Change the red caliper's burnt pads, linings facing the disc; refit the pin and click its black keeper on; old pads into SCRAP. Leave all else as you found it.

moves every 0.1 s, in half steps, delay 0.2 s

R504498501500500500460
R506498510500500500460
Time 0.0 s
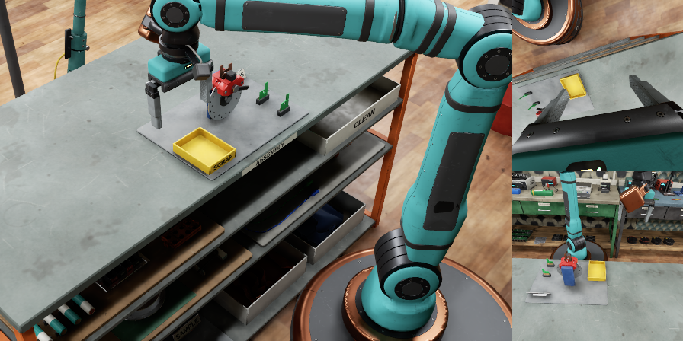C542 R475700513500600500429500429110

R513500523500500500460
R523502552503500503460
R535506582506498508470
R545510609511498513500
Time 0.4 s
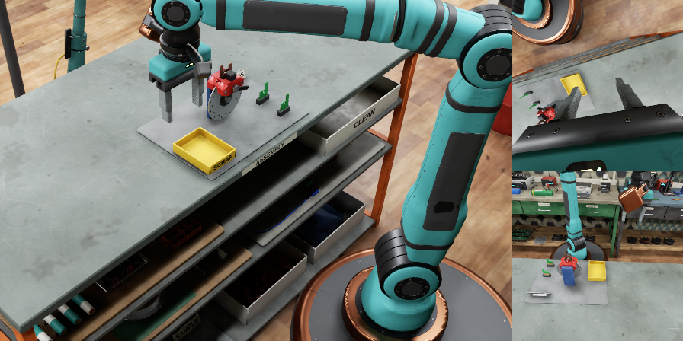C542 R476700514500600500429500429054

R551512627516496518500
R555512638520496521500
R558512642522496521500
R557512644523496524500
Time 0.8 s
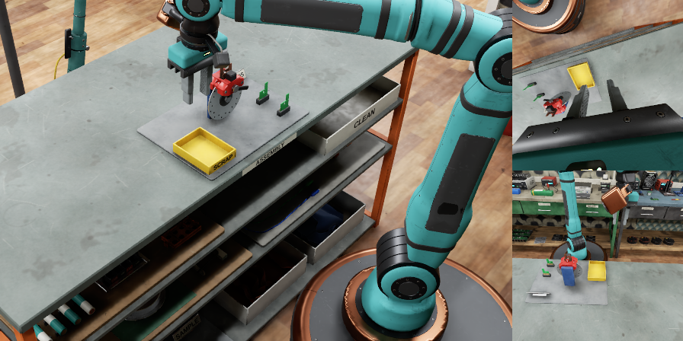C542 R482702531494600505430499428034

R559514645523496524500
R557514644525496524500
R557514644523496524500
R554518641522496521500
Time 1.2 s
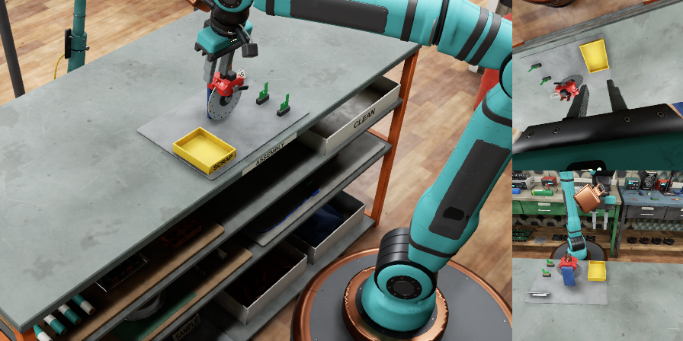C542 R490705553481597516432499427034

R549526636517498516500
R536538621512498511500
R520552601
R507556576
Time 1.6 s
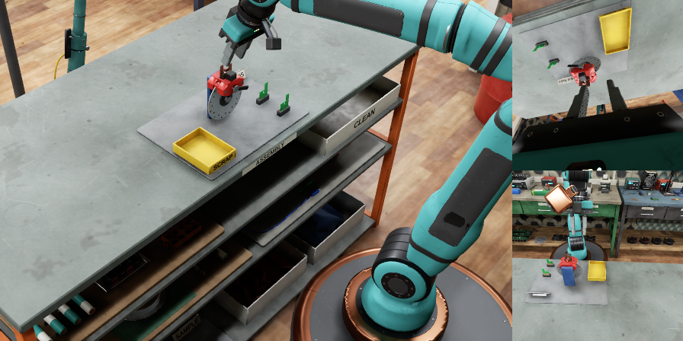C542 R498708574471592525434499425034

R499550549
R496534526
hold
R499506504502502500500
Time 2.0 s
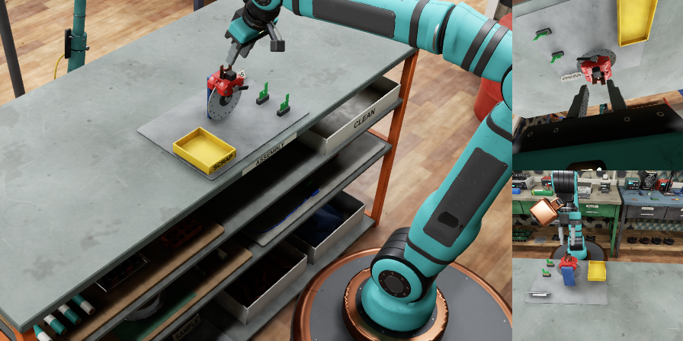C542 R499716586469592526434499425034

hold
hold
hold
hold
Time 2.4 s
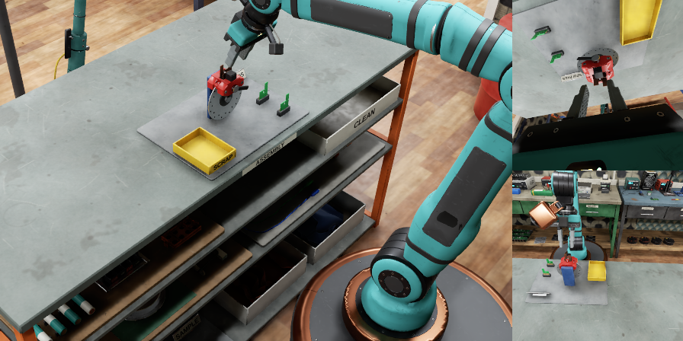C542 R499718587469591527433500425034

hold
hold
R503498497
R503496497
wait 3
R500508500
R496522499
R494538501
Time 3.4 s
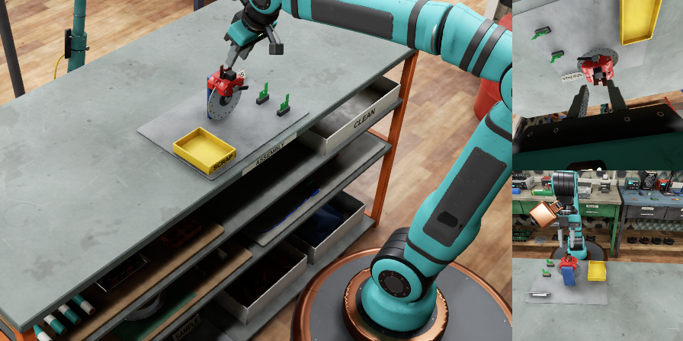C542 R499718587469591527433500425034

R491548502
R491546502
R493540503
R496532501
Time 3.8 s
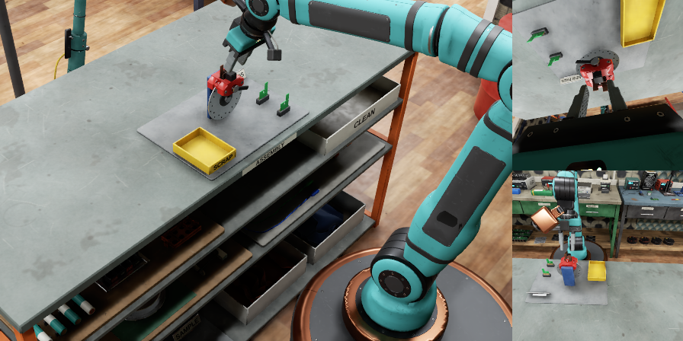C542 R498723587469591527433500425034

R498524502
hold
hold
hold
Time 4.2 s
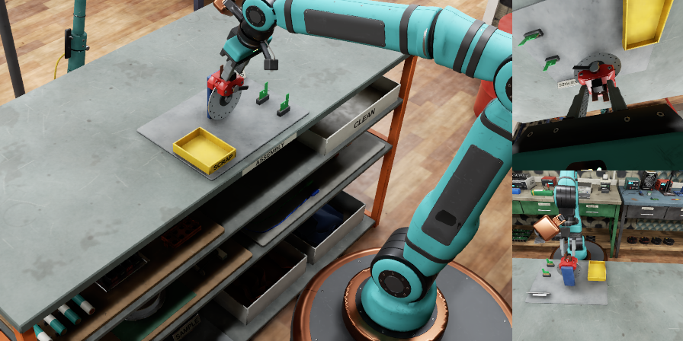C542 R497728587469591527433500425034

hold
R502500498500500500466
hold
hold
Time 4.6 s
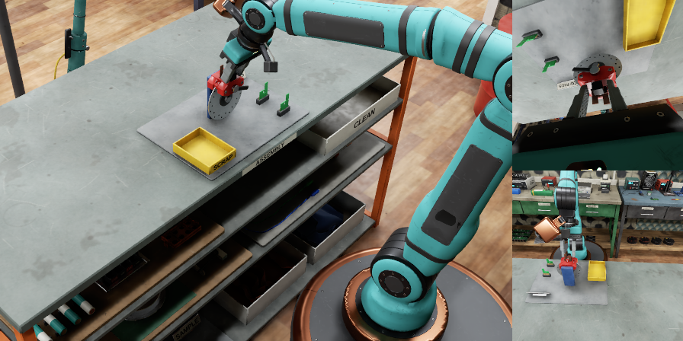C542 R497730588469591527433500425033

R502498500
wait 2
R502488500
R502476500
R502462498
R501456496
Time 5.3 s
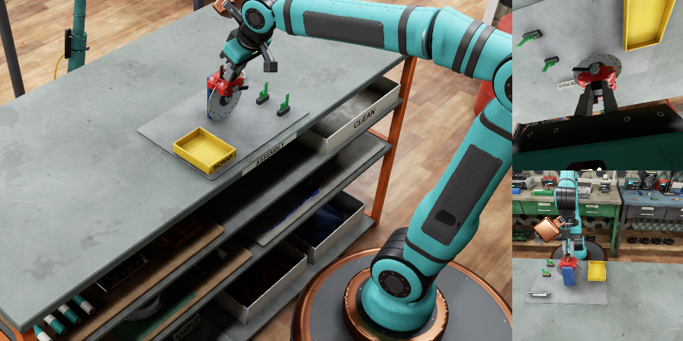C542 R497729588469591527433500425017

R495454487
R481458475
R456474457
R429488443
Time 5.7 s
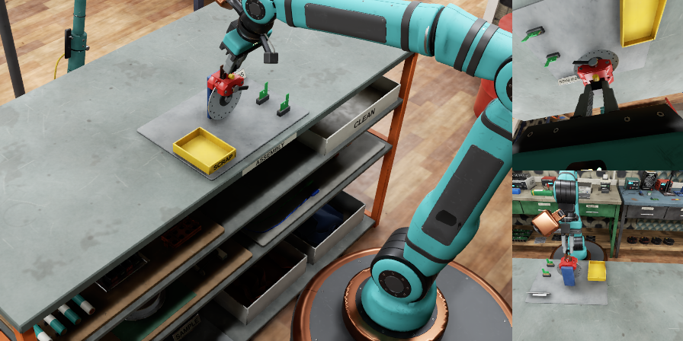C542 R497723587469591527433500425018

R411508433
R401522430500500500500
R401540439
R405556448
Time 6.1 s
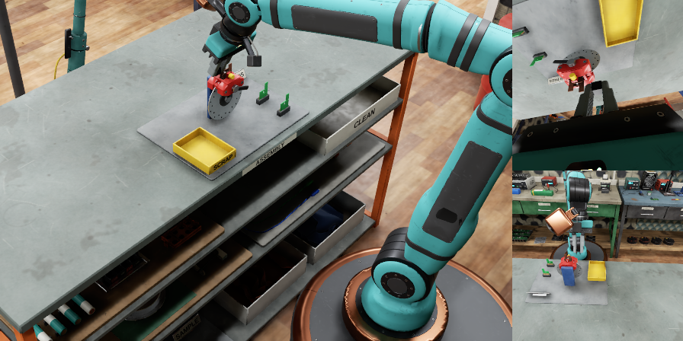C542 R486722579470591528433500426017

R410578463
R415594477
R423610487
R432620493
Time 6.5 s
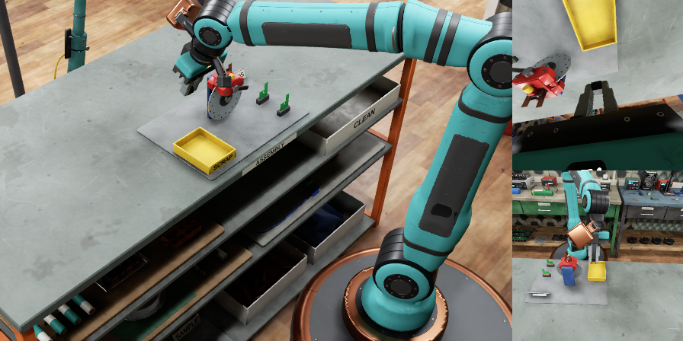C542 R471731571470591528433501426017

R448620496
R464612498
R480592498
R492572498
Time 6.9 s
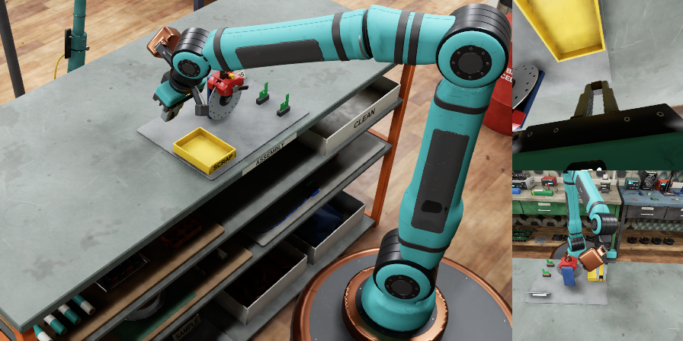C542 R460749570470591527433500426017

R498550500
R502536500
R502520500
hold
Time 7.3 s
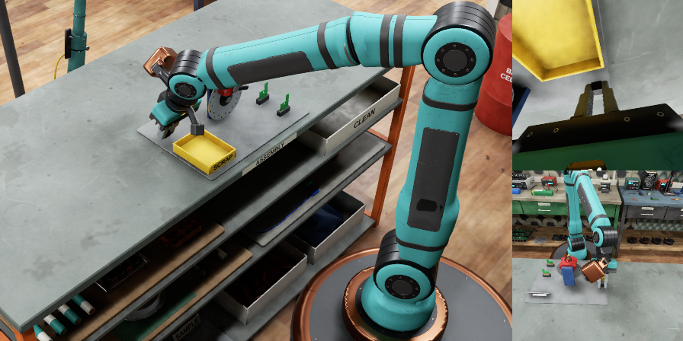C542 R458761570470591527433500425017

hold
hold
hold
R502498498500500500513
hold
